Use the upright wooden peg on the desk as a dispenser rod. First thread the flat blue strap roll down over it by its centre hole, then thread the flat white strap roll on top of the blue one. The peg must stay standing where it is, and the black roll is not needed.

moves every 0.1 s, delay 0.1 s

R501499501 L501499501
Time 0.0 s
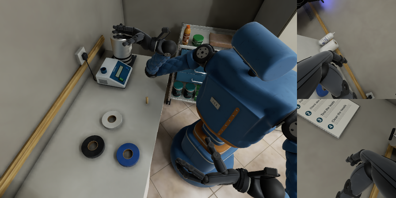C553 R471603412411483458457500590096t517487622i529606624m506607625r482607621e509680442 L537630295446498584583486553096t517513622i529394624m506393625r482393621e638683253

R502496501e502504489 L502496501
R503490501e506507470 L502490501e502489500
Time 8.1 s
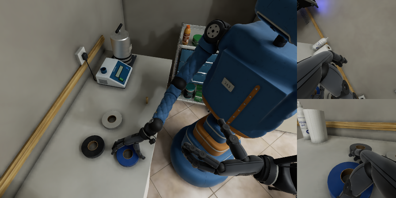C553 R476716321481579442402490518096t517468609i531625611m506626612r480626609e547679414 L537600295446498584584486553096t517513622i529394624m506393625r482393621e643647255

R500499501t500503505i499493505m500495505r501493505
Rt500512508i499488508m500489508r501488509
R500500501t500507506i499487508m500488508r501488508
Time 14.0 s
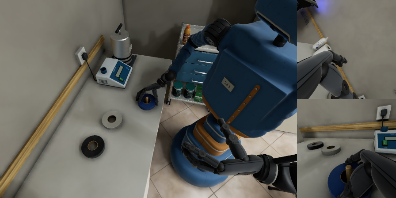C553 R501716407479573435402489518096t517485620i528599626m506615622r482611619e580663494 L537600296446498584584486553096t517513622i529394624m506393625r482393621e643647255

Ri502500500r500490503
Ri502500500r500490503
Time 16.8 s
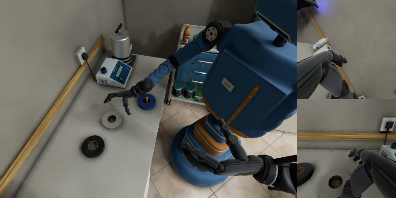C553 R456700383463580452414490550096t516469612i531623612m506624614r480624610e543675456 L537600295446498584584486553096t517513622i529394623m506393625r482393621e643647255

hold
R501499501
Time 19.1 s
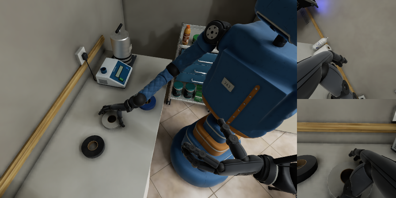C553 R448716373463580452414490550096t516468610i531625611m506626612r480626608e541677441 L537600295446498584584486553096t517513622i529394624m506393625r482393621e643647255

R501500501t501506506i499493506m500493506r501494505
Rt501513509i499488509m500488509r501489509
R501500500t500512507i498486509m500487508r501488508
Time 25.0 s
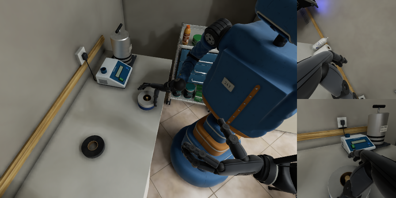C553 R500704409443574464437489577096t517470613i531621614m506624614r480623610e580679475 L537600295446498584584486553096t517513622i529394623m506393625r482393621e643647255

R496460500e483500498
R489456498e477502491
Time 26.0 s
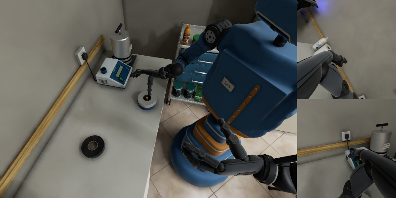C553 R491675406443574464437489577096t517469613i531622613m506623614r480623610e562680467 L537600295446498584584486553096t517513622i529394624m506393625r482393621e643647255

hold
hold
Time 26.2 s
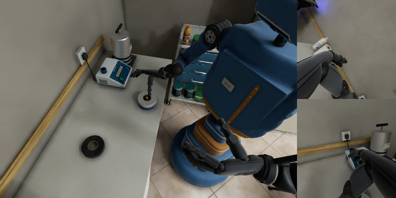C553 R491675406443574464437489577096t517469613i531622613m506623614r480623610e562680468 L537600295446498584584486553096t517513622i529394623m506393625r482393621e643647255

hold
hold
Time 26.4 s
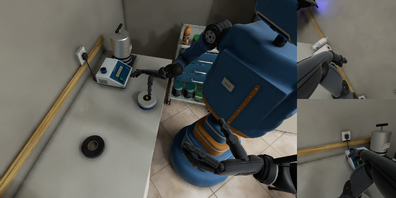C553 R491675406443574464437489577096t517469613i531622613m506623614r480623610e562680468 L537600295446498584584486553096t517513622i529394623m506393625r482393621e643647255

hold
hold
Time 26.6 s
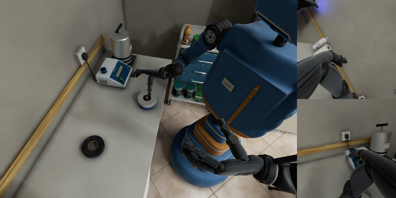C553 R491675406443574464437489577096t517469613i531622613m506623614r480623610e562680468 L537600295446498584584486553096t517513622i529394624m506393625r482393621e643647255

done
